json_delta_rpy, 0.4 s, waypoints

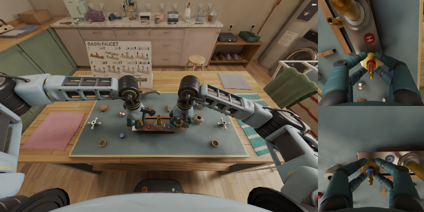R 398 -103 72, -1 0 -100, 2 100 0, 15, tips 19 -16 130, 19 16 130, -19 15 130, -19 -16 130. L 399 101 72, 0 0 -100, -95 32 0, 14, tips 19 15 130, 19 -16 130, -19 -15 130, -19 16 130. Base. Head 0 51. Camera 131 0 534, 63 0 -78, 0 -100 0

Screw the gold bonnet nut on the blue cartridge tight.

{"right": {"position": {"x": 0.0, "y": 0.0, "z": 0.5}, "rotation": {"roll": 0.0, "pitch": 0.1, "yaw": -2.3}, "grip": 0.02, "thumb": {"thumb_x": 0.1, "thumb_y": -1.1, "thumb_z": 0.1}, "index": {"index_x": 0.0, "index_y": 1.1, "index_z": 0.0}, "middle": {"middle_x": 0.0, "middle_y": 1.1, "middle_z": 0.0}, "ring": {"ring_x": 0.0, "ring_y": -1.1, "ring_z": 0.0}}, "left": {"position": {"x": -0.9, "y": 0.1, "z": 0.6}, "rotation": {"roll": 0.0, "pitch": 0.0, "yaw": -0.2}, "grip": 0.02, "thumb": {"thumb_x": 0.0, "thumb_y": 1.0, "thumb_z": 0.0}, "index": {"index_x": 0.0, "index_y": -1.2, "index_z": 0.0}, "middle": {"middle_x": 0.0, "middle_y": -1.0, "middle_z": 0.0}, "ring": {"ring_x": 0.0, "ring_y": 1.0, "ring_z": 0.0}}, "base": {"forward": 0.0, "left": 0.1, "turn_left": 0.0}}
